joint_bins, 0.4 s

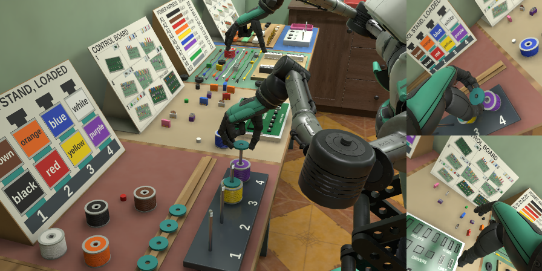R joints 119 71 -80 108 -100 81 -143, 553 -302 1027, -1 0 -100, 100 -1 -1, 96, tips 15 -12 123, 23 106 124, 6 106 125, -10 40 67, -21 39 60. L joints 109 59 -85 135 63 -86 76, 465 135 922, 0 1 -100, -100 -1 0, 33, tips 15 -21 124, 24 -69 125, 6 -69 125, -10 -42 56, -22 -42 51. Torso joints 157. Base. Camera 279 1048 1436, 26 -84 -47, -96 -30 0

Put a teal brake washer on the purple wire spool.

128 128 128 128 128 128 128 255 128 128 128 128 128 128 128 128 128 128 128 128 128 128 128 121 130 112 131 109 139 135 48 128 128 128 128 128 128 128 128 128 128 128 128 128 128 128 127 128 128 128
